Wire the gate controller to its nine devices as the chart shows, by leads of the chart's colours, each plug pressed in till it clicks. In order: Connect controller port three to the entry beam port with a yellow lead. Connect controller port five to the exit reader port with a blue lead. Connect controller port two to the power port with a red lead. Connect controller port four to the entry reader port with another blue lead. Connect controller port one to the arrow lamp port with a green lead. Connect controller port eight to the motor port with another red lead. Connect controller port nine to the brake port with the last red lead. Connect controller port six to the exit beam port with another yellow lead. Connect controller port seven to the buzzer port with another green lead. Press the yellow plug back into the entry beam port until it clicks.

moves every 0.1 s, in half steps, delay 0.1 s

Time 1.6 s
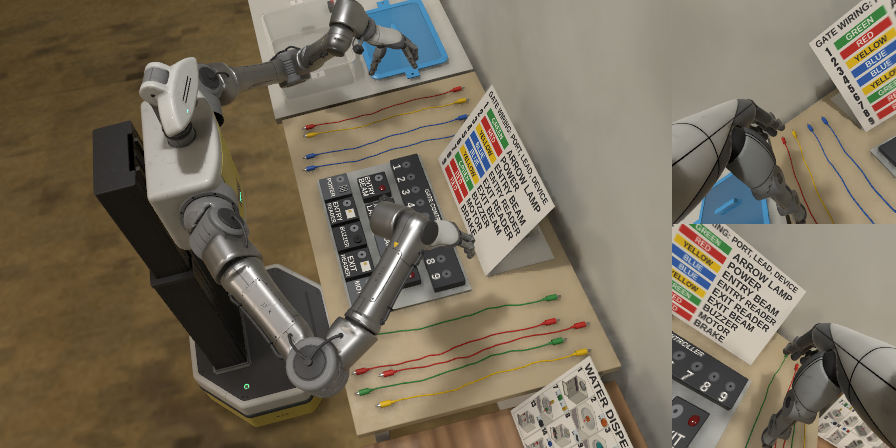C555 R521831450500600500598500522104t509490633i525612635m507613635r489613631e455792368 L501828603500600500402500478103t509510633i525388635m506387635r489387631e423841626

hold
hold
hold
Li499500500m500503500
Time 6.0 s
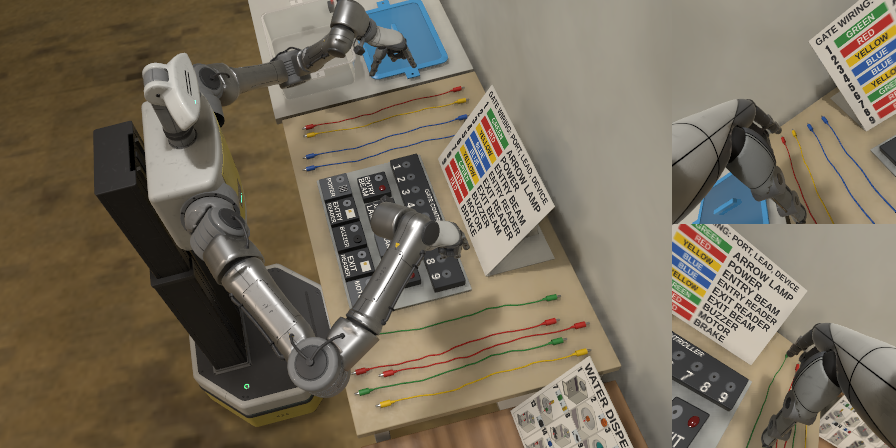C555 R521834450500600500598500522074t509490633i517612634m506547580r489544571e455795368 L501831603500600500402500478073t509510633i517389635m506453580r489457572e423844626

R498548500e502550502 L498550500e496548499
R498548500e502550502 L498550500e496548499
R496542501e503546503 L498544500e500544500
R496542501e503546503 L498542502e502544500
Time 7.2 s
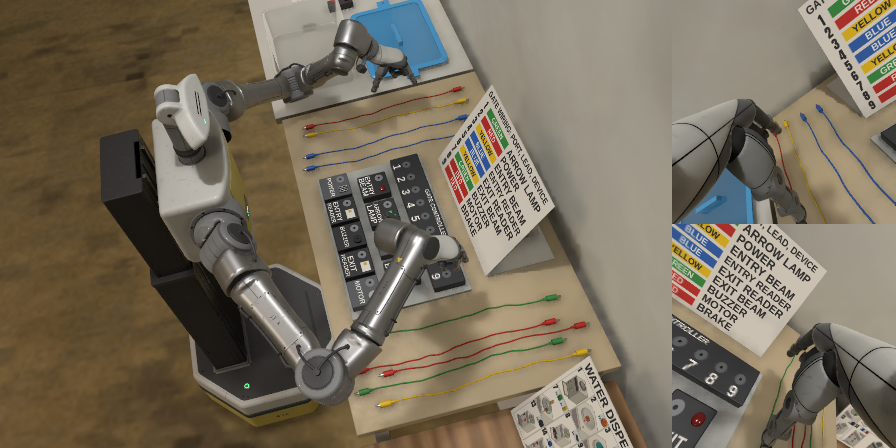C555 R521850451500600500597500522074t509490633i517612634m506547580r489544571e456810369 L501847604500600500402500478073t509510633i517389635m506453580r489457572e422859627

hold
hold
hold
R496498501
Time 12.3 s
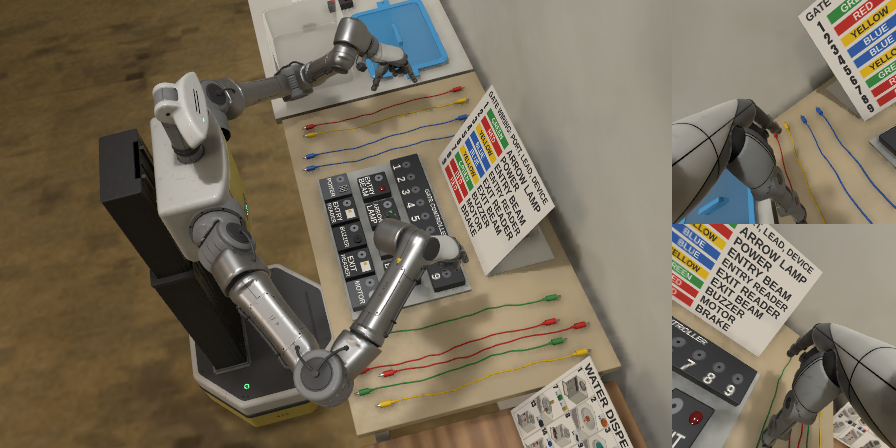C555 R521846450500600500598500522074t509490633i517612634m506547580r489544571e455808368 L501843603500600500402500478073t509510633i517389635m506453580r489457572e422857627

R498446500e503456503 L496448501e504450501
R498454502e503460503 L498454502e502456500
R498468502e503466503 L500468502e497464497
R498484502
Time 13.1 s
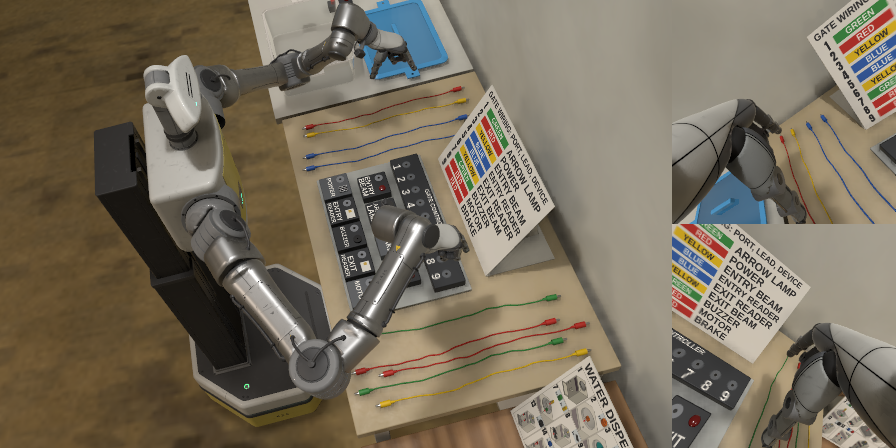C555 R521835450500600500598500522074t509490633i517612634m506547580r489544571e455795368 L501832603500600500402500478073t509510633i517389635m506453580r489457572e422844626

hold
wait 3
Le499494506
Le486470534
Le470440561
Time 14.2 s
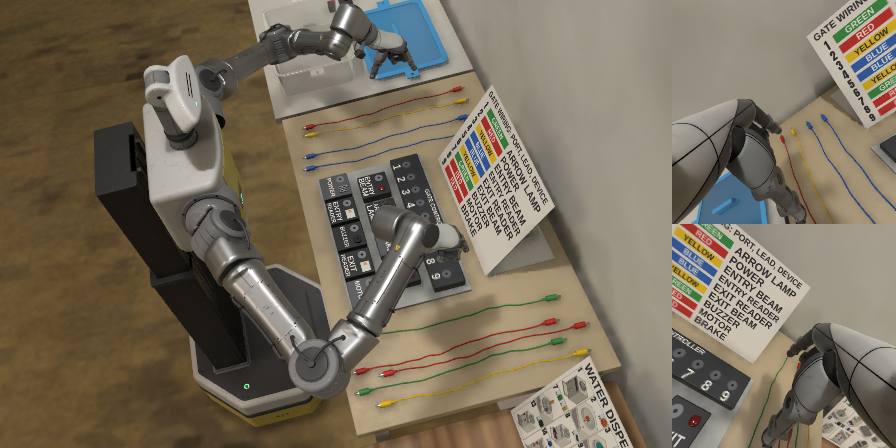C555 R521835450500600500598500522074t509490633i517612634m506547580r489544571e455796368 L501832603499600501402500478073t509510633i517389635m506453580r489457572e415829640

Le470402542
Le474400535
Le478402526
Le484408517
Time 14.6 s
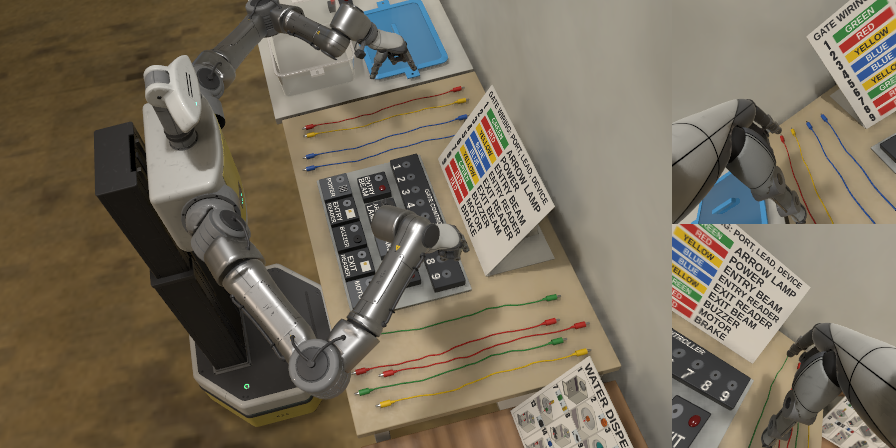C555 R521835450500600500598500522074t509490633i517612634m506547580r489544571e455795368 L501832603499600501403500478073t509510633i517389635m506453580r489457572e408804651

Le490436510
hold
hold
hold
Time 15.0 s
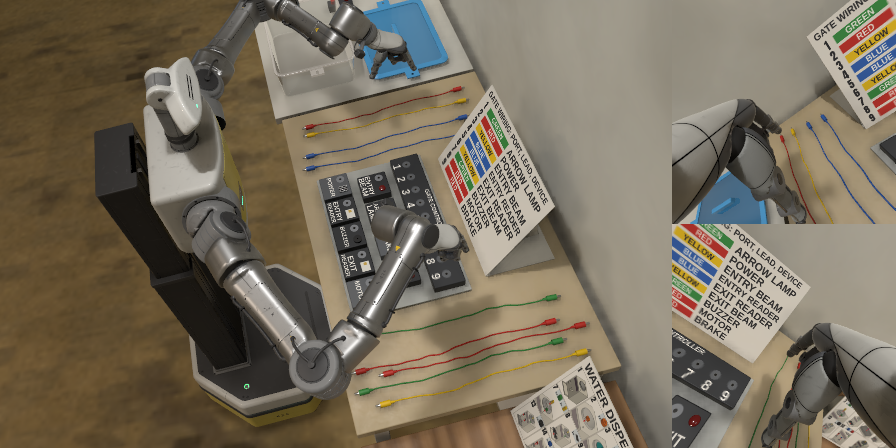C555 R521835450500600500598500522074t509490633i517612634m506547580r489544571e455796368 L501832603500600500402500478073t509510633i517389635m506453580r489457572e406796652

hold
hold
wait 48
R498504500e503510503 L498504500e504508499
R498518500e503522503 L498518500e507522497
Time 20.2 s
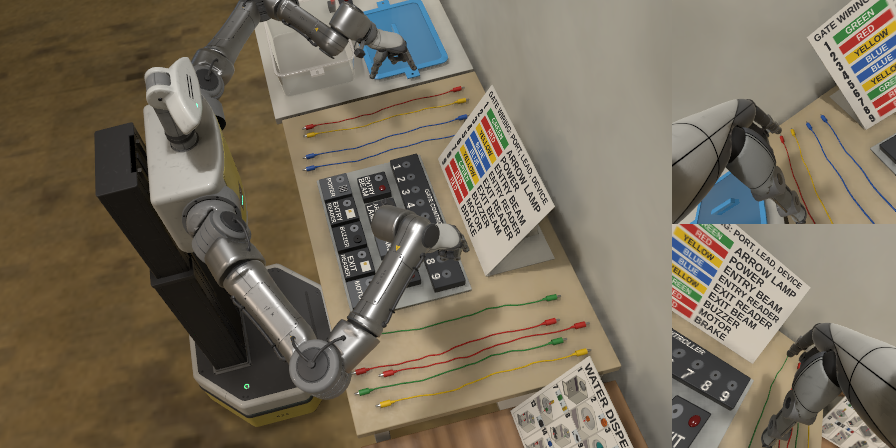C555 R521835450500600500598500522074t509490633i517612634m506547580r489544571e455797368 L501832603500600500402500478073t509510633i517389635m506453580r489457572e406796652

R498532500e502534500 L498532502e504538499
R498544500e502546502 L498544502e504548499
R498550500e502550502 L498550502e502546500
R498548500e502548502 L498548500e504546499
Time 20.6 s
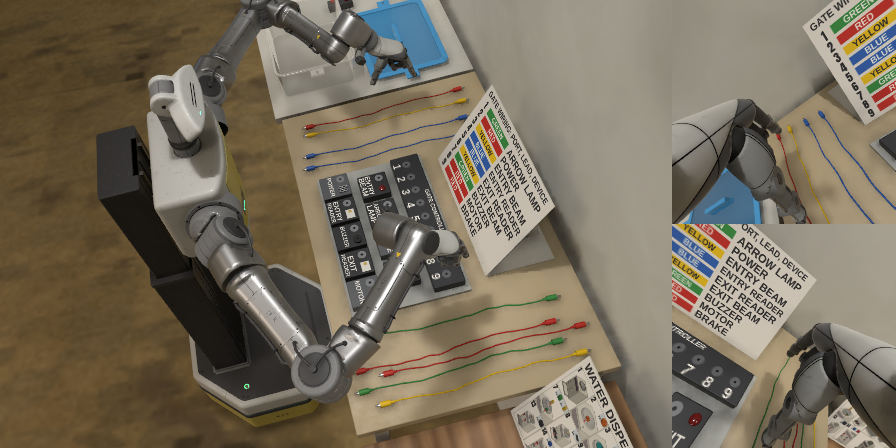C555 R521843450500600500598500522074t509490633i517612634m506547580r489544571e455802368 L501840603500600500402500478073t509510633i517389635m506453580r489457572e406802652

R498536500e503540503 L498536500e504540499
R496534499e503542503 L498536500e504542499
R496542499e503548503 L498542500e504546499
R498546502e503552503 L498546500e504550499
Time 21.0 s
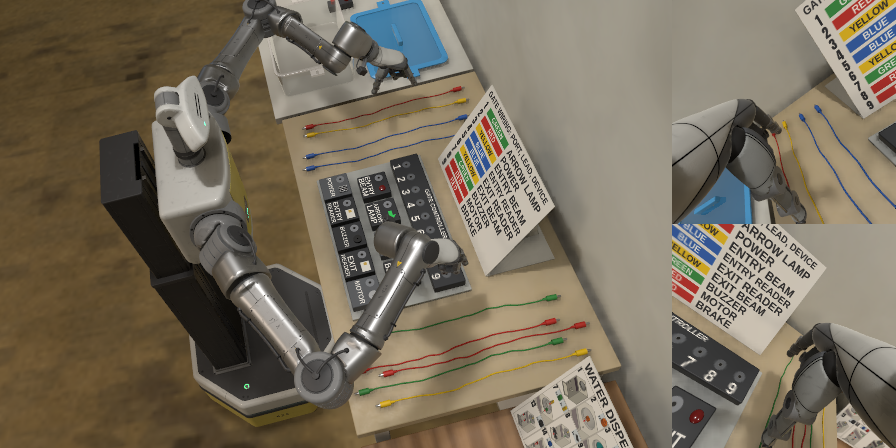C555 R521852450500600500598500522074t509490633i517612634m506547580r489544571e455811368 L501849603500600500402500478073t509510633i517389635m506453580r489457572e406811652

R500542502e503546503 L498542500e504546499
R498532500e503538503 L498534500e504538499
R496528499e503538503 L496528499e504536499
R496520499e503534503 L496520501e506530499
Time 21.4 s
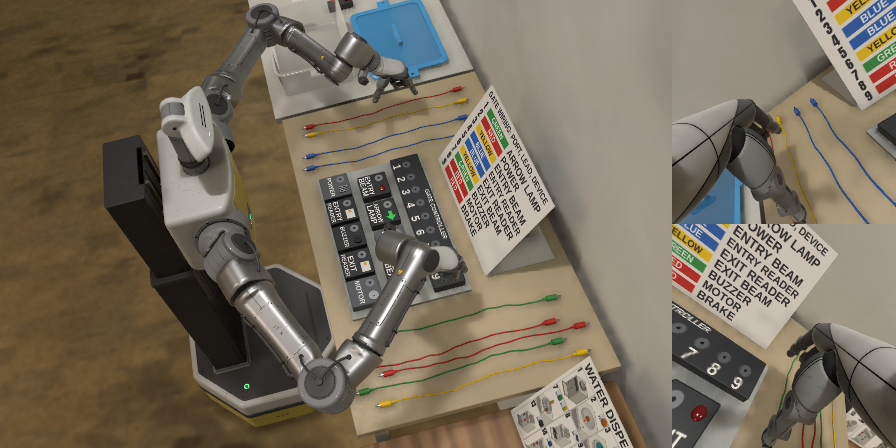C555 R521861450500600500598500522074t509490633i517612634m506547580r489544571e455822368 L501858603500600500402500478073t509510633i517389635m506453580r489457572e406821652

hold
hold
hold
hold
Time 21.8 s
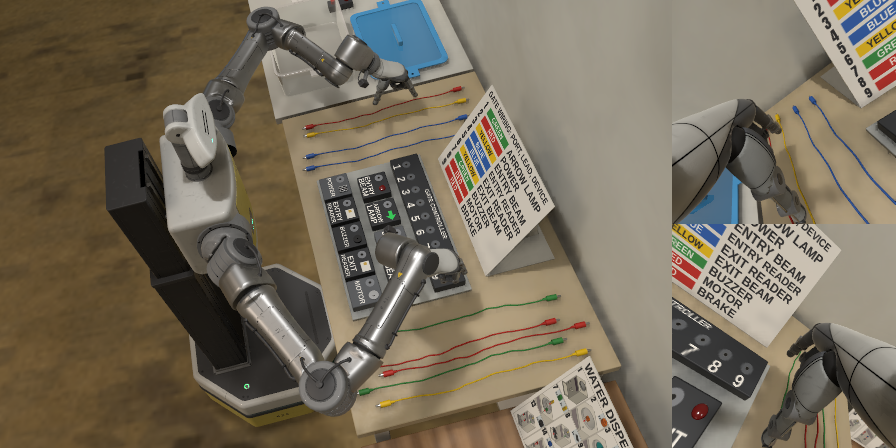C555 R521862450500600500598500522074t509490633i517612634m506547580r489544571e455824368 L501859603500600500402500478073t509510633i517389635m506453580r489457572e406823652

hold
hold
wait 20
R498476500
R498450500
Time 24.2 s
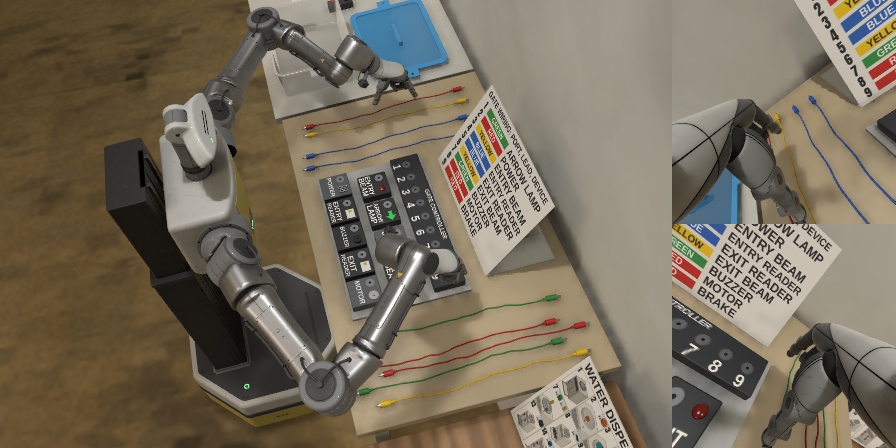C555 R521861450500600500598500522074t509490633i517612634m506547580r489544571e455823368 L501860603500600500402500478073t509510633i517389635m506453580r489457572e406823652

R498426500
R498418502
R498420502
R498432500
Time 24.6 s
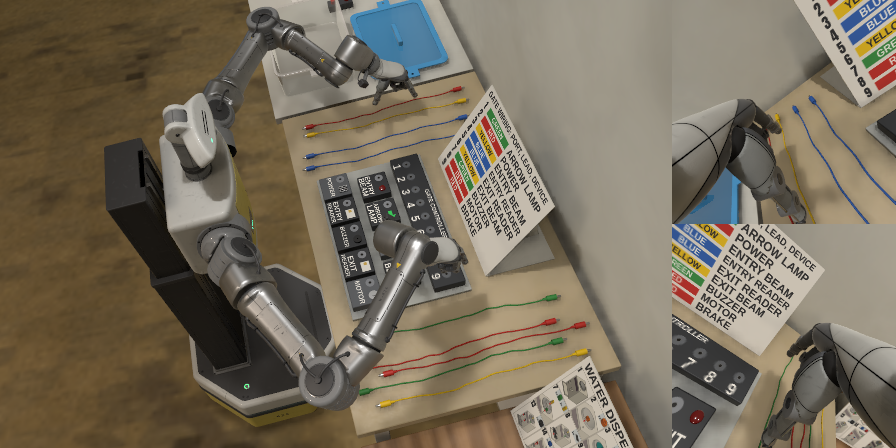C555 R521845451500600500598500522074t509490633i517612634m506547580r489544571e457817370 L501860603500600500402500478073t509510633i517389635m506453580r489457572e406823652

R498450498
R498464500
R498478500
hold
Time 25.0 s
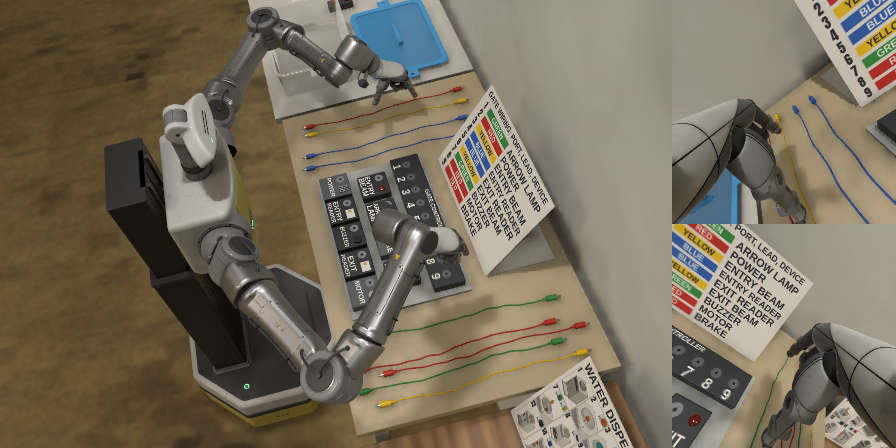C555 R521838450500600500598500522074t509490633i517612634m506547580r489544571e458814371 L501860603500600500402500478073t509510633i517389635m506453580r489457572e406823652

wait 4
R496498501
hold
hold
hold
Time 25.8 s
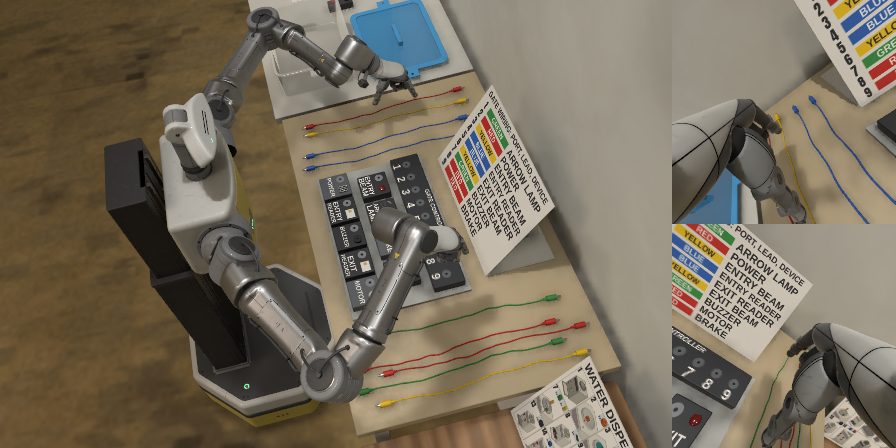C555 R521837450500600500598500522074t509490633i517612634m506547580r489544571e459814371 L501860603500600500402500478073t509510633i517389635m506453580r489457572e406823652

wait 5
R495498503502500500500
R493500515507500504500
R486502527515500505500e507506506
R480502543523502509500e507502506
R473500557529502515500e511508507
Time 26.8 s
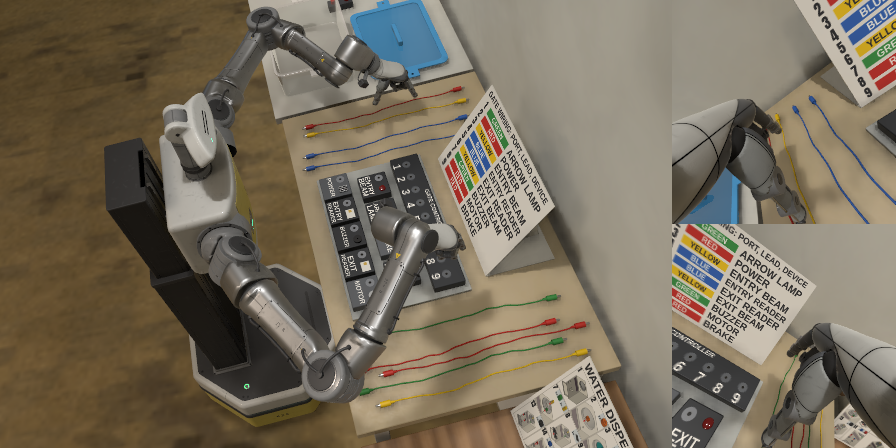C555 R519838455497600507598501522074t509490633i517612634m506547580r489544571e459815371 L501860603500600500402500478073t509510633i517389635m506453580r489457572e406823652

R466498570536504521500e514512509
R457494580543506526500e512508509
R449490589550510534500e512510509 L498500500
R441478595556512541500e514512511
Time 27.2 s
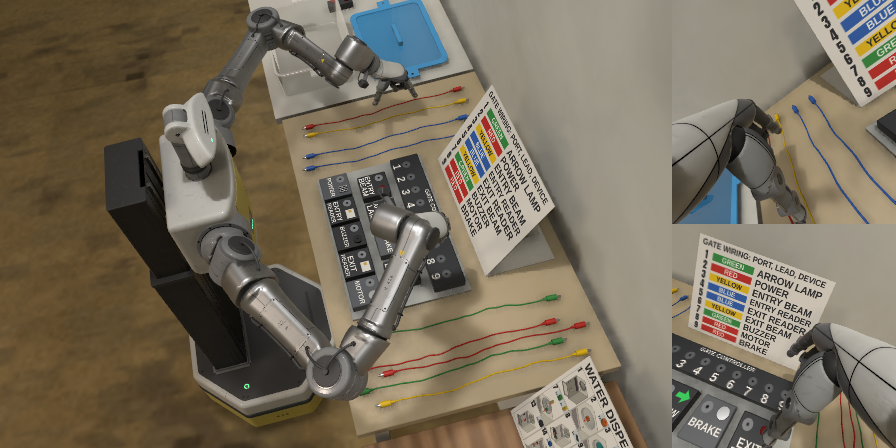C555 R511837471482592534597511520074t509490633i517612634m506547580r489544571e461815373 L501860603500600500402500478073t509510633i517389635m506453580r489457572e406823652

R437466598562516553500e516518512
R435454598563518564500e517518514
R437440594565522576500e517518516
R445430590564526588500e519518517
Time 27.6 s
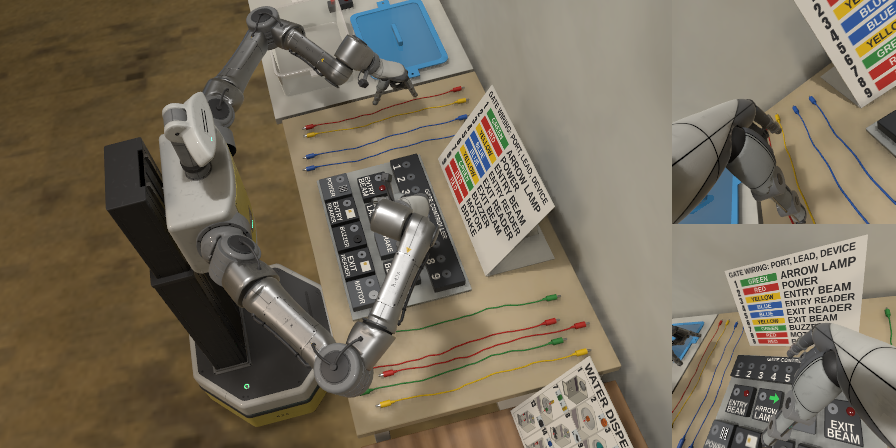C555 R496826496456550574586546520074t509490633i517612634m506547580r489544571e465818376 L501860603500600500402500478073t509510633i517389635m506453580r489457572e406823652

R459418583563530601500e522520519
R475412572559532612500e522520521 Le504500499
R498416561556534625500e522522521
R523426550549534638500e523522524
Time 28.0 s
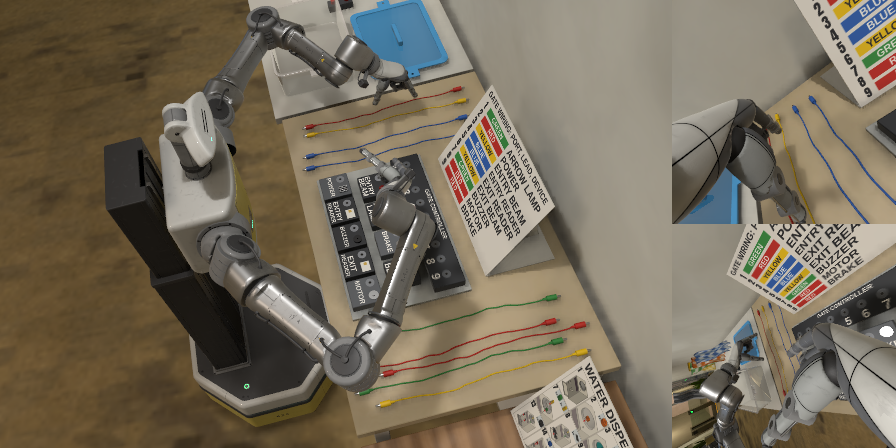C555 R491806512464480591537587533074t509490633i517612634m506547580r489544571e469821380 L501860603500600500402500478073t509510633i517389635m506453580r489457572e406823652

R548442542544534649500e525522526
R570470536538534658500e524524528
R585504532532534667500e522526528
R592544529526536672500
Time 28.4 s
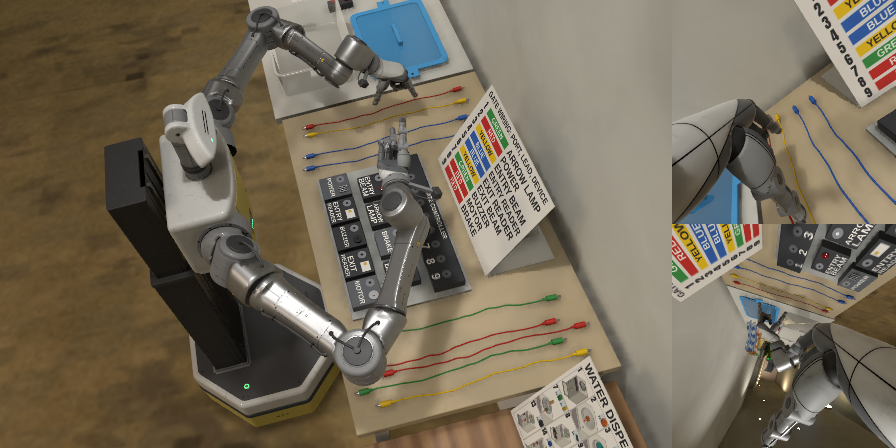C555 R507798520531452582453567557074t509490633i517612634m506547580r489544571e474824386 L501859603500600500402500478073t509510633i517389635m506453580r489457572e406822652

R590584527519538677500
R578622526515540680500
R556656523508542680500
R534670514504546671500
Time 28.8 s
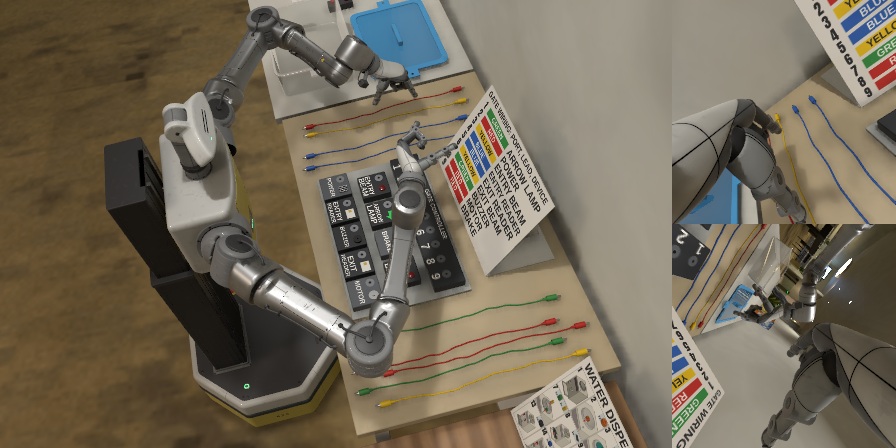C555 R526824525574522563440479578074t509490633i517612634m506547580r489544571e478827392 L501860603500600500402500478073t509510633i517389635m506453580r489457572e406822652

R537612498499548629500e517502524
R551540483494542583500e517486524
R550496479489534557500e517472524
R535490479487526550500e517468524 Le507506497
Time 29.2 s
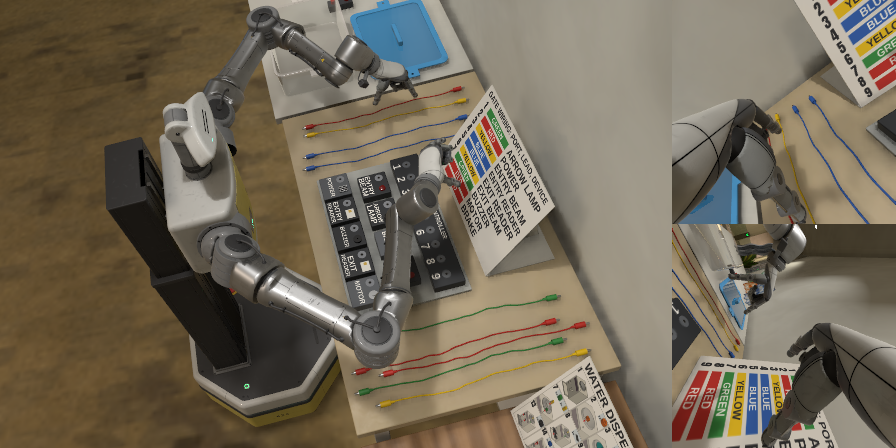C555 R534841523557569544487454588074t509490633i517612634m506547580r489544571e481827395 L501860603500600500402500478073t509510633i517389635m506453580r489457572e406822652

R517504489485516548500e518478529
R499520506484506545500e524486540
R481524518484496545500e524492547 Le504504499
R458530523484490552500e524496547 Le502506498
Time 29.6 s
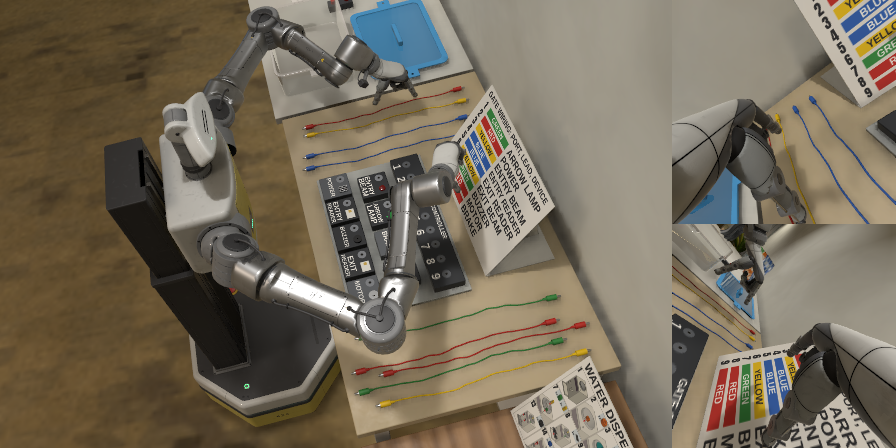C555 R536844522533589532509463593074t509490633i517612634m506547580r489544571e484822401 L501860603500600500402500478073t509510633i517389635m506453580r489457572e406823652

R429532523485488558500
R409530520482488562500
R400518516482484560500
R398506514483482556500e518490539
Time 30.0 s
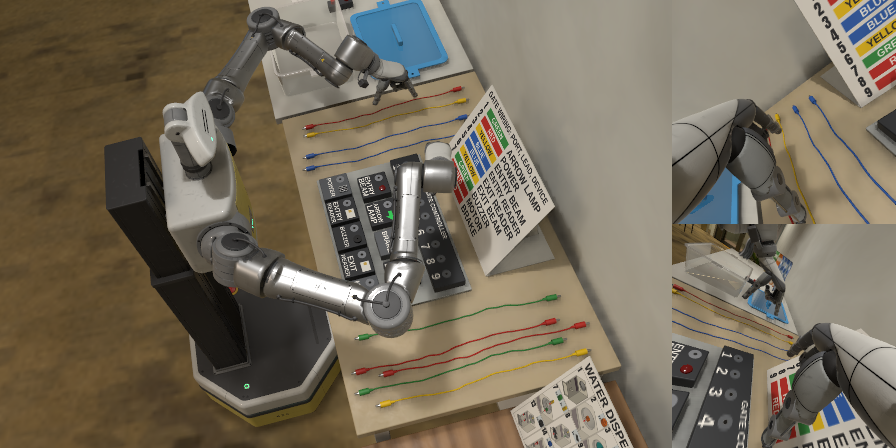C555 R516851527487597520512481597074t509490633i517612634m506547580r489544571e489821411 L501860603500600500402500478073t509510633i517389635m506453580r489457572e406823652

R401496510484480552500e515490540
R406488505485480548500e514492536
R412480500488478544500e513496534
R420476498489478539500e509494531 Le504504499
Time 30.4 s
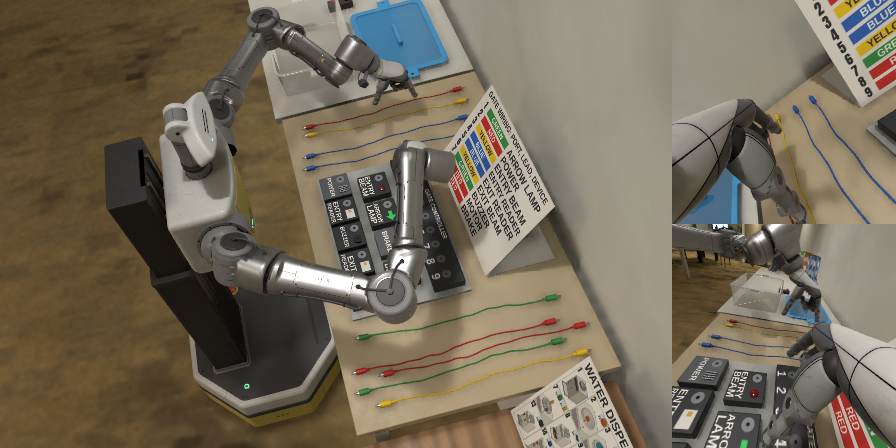C555 R497850528456589508504493600074t509490633i517612634m506547580r489544571e491819416 L501860604500600500402500478073t509510633i517389635m506453580r489457572e406823652

R429474496491480533500e510496529 Le504508499
R440474494491482529500e506498526
R450474493492484525500e507498524
R461478493496488520500e506502518
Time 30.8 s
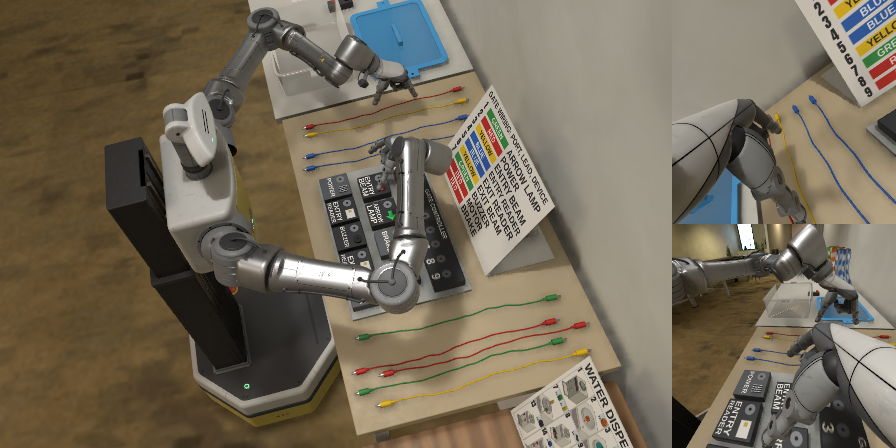C555 R483844527437577495491499600074t509490633i517612634m506547580r489544571e493817421 L501860603500600500402500478073t509510633i517389635m506453580r489457572e406824652

R471482493497490514500e505500515
R479488493498494510500e502502509
R489492495499496506500
hold
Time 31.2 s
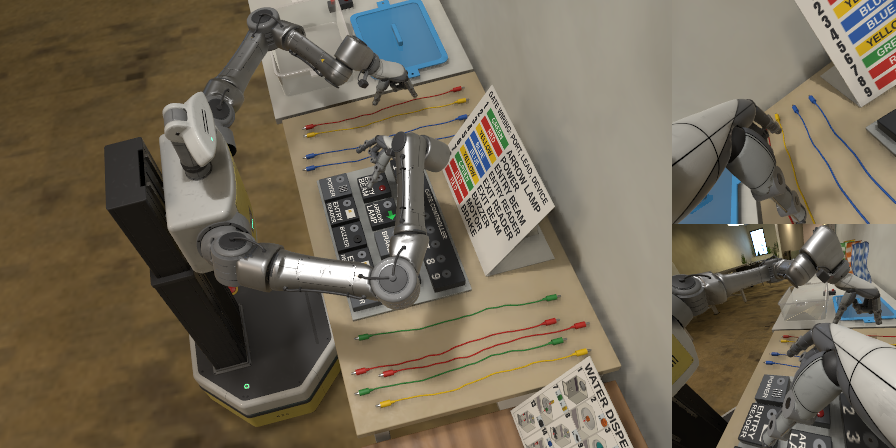C555 R477841526430571489484500599074t509490633i517612634m506547580r489544571e493817423 L501860603500600500402500478073t509510633i517389635m506453580r489457572e406823652

hold
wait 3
R499500496
hold
hold
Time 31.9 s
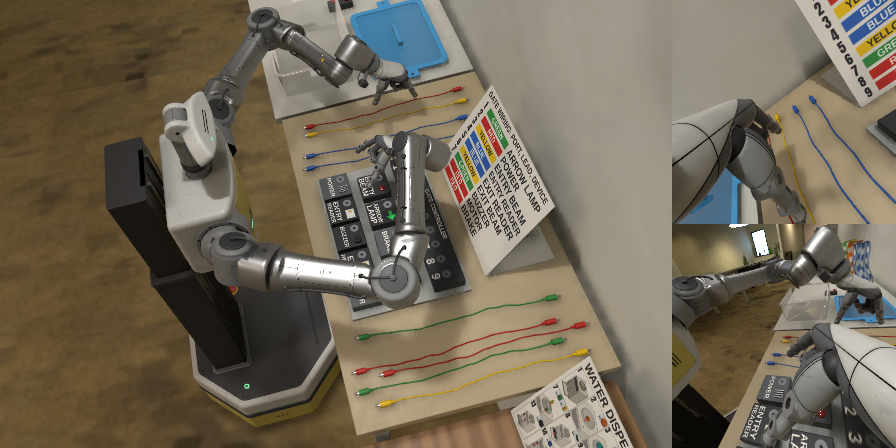C555 R477841525430571489484500599074t509490633i517612634m506547580r489544571e493817424 L501860603500600500402500478073t509510633i517389635m506453580r489457572e406823652

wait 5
Le504490499
hold
hold
hold
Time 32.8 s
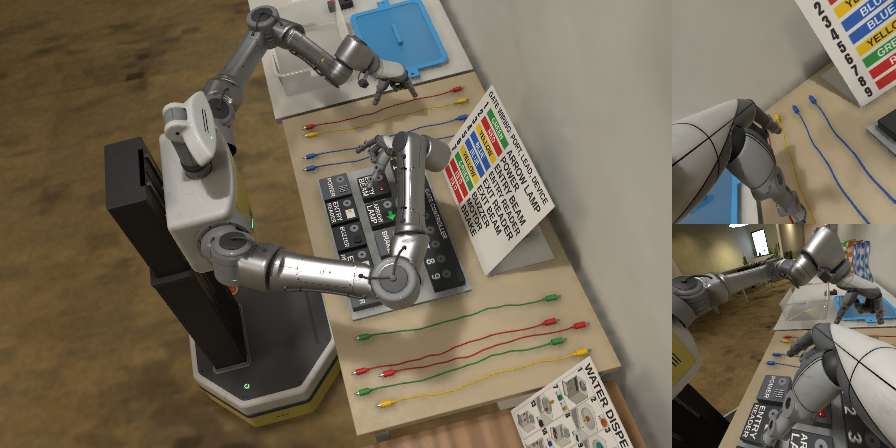C555 R477841525430571489484500599074t509490633i517612634m506547580r489544571e493817423 L501860603500600500402500478073t509510633i517389635m506453580r489457572e405822652

Re503502505 Le493396496
Le491372494
Le492400490
Le498440489
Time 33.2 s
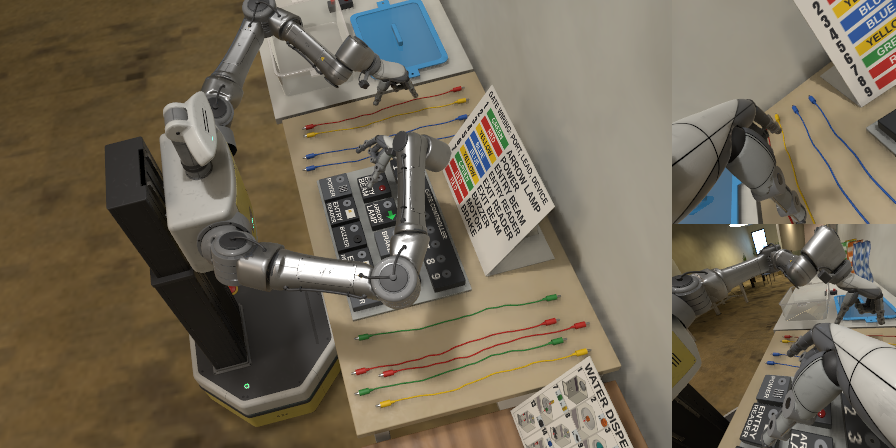C555 R477841526430571489484500599074t509490633i517612634m506547580r489544571e493817423 L501860603500600501402500478073t509510633i517389635m506453580r489457572e404808652

Le503450488
hold
hold
hold
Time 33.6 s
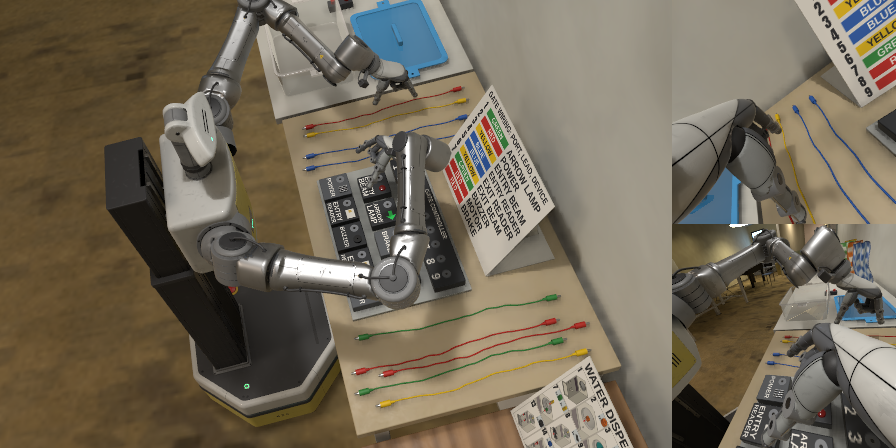C555 R477841525430571489484500599074t509490633i517612634m506547580r489544571e493817423 L501860603500600500402500478073t509510633i517389635m506453580r489457572e403797650

hold
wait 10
R484504523t501505501i500492502 L497474497507512495500t501495501i500503501
R471508547502500498500t501508501i499488502 L497448495514524491500t501492501i499506501
R463510561t502511500i500486501 L498432498517532488500t501490500i499509500e482474498
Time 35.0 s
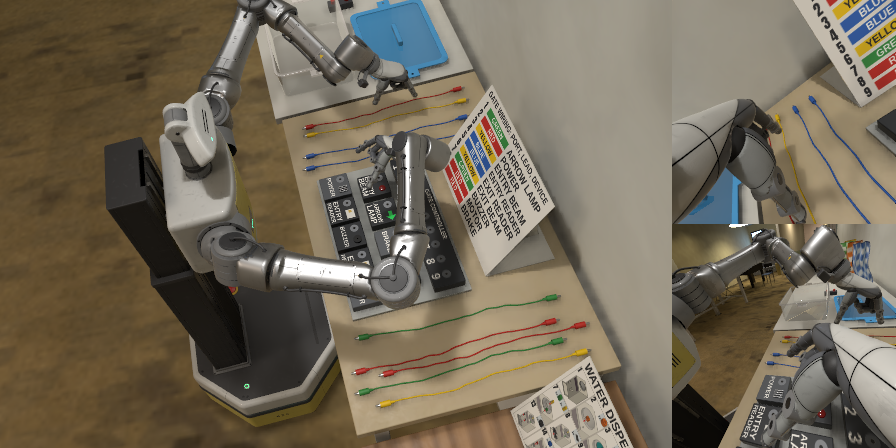C555 R475842529430571489484500599069t509493634i517608635m506547580r489544571e494818427 L501857603502600503401502483069t509507634i517391635m506453580r489457572e401796650

R461510563t502510500i500488499 L502434498517534488500t502490500i500510500e482474498
R463512561502502498500t502510499i500490495 L510434500517534488500t502490499i500509499
R463512561505502497500t502510496i500490492 L518442504517532488500t502490496i500509496
R463512561t503510493i500491490e506504553 L532462511517532488500t503490493i500510493
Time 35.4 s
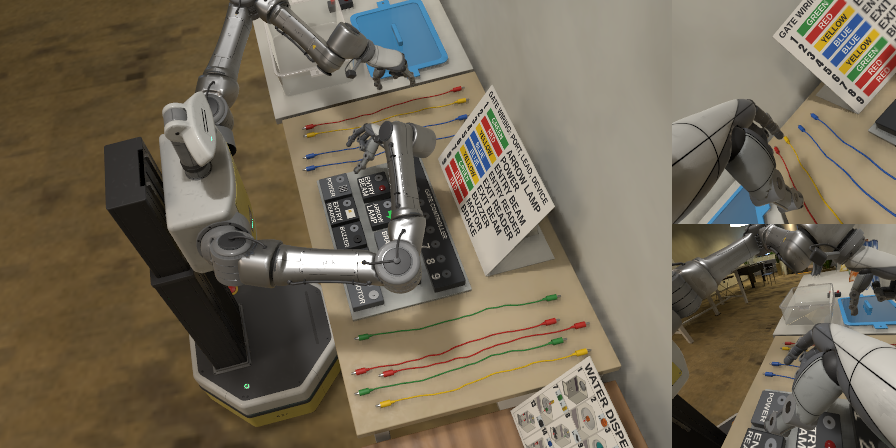C555 R469844540431571489484499599050t511504634i517593634m506547580r489544571e496818435 L502845604512598513401511505052t511496634i516402636m506453580r489457572e398792650

R461512563t502510490i500491492e506502557 L545484516517534488500t503490490i500510490
R463512563504502499500t502510492i500491496e504502556 L553506518517534488500t502490492i500510492
R463514563505502497500t502510495i500496499 L555518519517532487500t502490495i501510495
R463512561505500497500t502508498i501496500 L553528518517532487500t502492498i501509498
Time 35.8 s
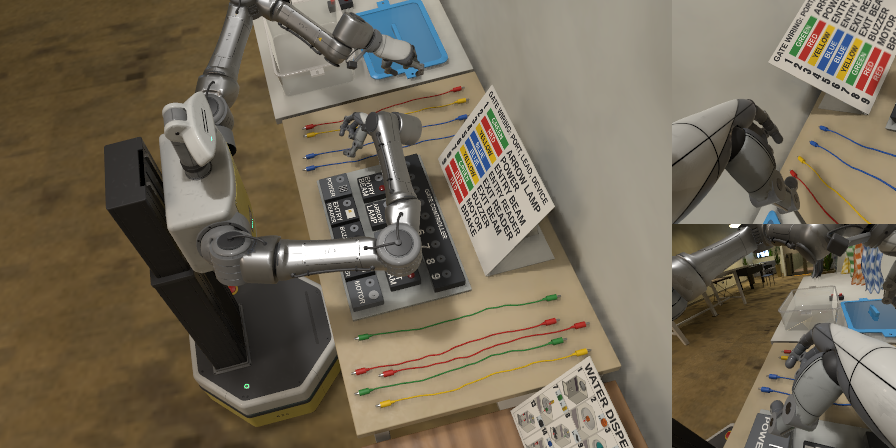C555 R462847554431572491484497599030t514518624i517581623m506547580r489544571e496818447 L512840608524595521406517531031t514482624i516416625m506453580r489457572e399792650

R463510561i501496500 L549530517517534488500i500503499
R461512563504502499500t500502501i500499500 L547534517517534488500i500503500
R461512563505502497500t499499501i501493498m500500499r500500499e493500560 L547534517518532486500t499504503i500501500e530516495
R463516561t500498500i500499500m500499500r499500500e490502561 L547538517518532486500t499502502i501508498m500500498r500499498
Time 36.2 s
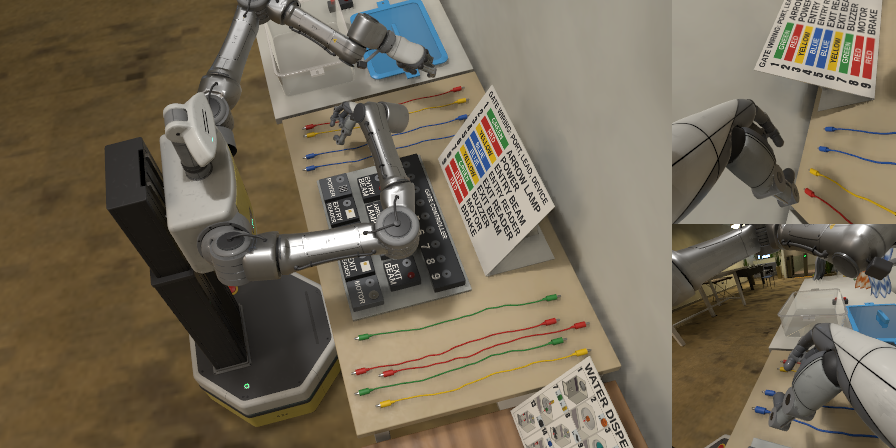C555 R453850569432573492484495599020t515525623i517576623m506547580r489544571e495819463 L525847613539589526420519557020t516475622i517424623m506453580r489457572e406797649

R466518560t500502499r500500501e488506561 L545538518517534488500t500500499i500501500m501500500r500499500
R464524558504502499500t501509498i500496499m500500499r500500499e487512557 L541544518517534488500t499502499i500502500m500500501
R467530554505502497500t500502500i499500500m500501500r501500500 L540542515517534488500t501496499i500497501m500500501r500500501
R471532547t500500501 L534542512517530489500
